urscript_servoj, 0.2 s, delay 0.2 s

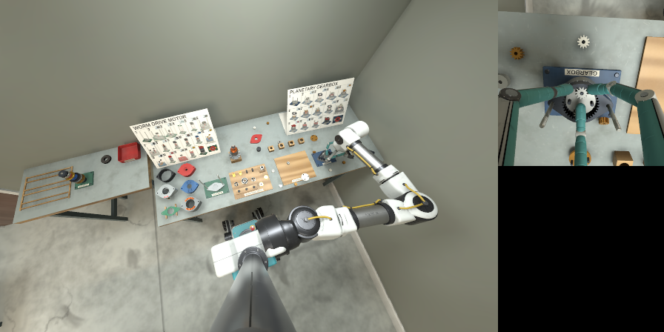R joints 82 106 -88 114 88 -79 -52, 326 -637 57, 0 0 -100, 50 86 0, 24, tips 0 -20 199, 15 8 199, -16 9 200. Torso joints 310. Base. Camera 85 -30 1009, 34 -11 -93, -33 -94 -1
servoj([1.4288, 1.8578, -1.5410, 1.9921, 1.5444, -1.3872, -0.9045])
rq_move(220)
set_thumb([0.000, -0.020, 0.199])
set_index([0.015, 0.008, 0.199])
set_middle([-0.016, 0.009, 0.200])
set_torso([0.310])
set_base([0.000, 0.000, 0.0000])

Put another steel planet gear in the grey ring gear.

servoj([1.4490, 1.8647, -1.5266, 1.9985, 1.5539, -1.4193, -0.9066])
rq_move(216)
set_thumb([0.000, -0.019, 0.199])
set_index([0.020, 0.011, 0.201])
set_middle([-0.017, 0.009, 0.200])
set_torso([0.309])
set_base([0.000, 0.000, 0.0001])
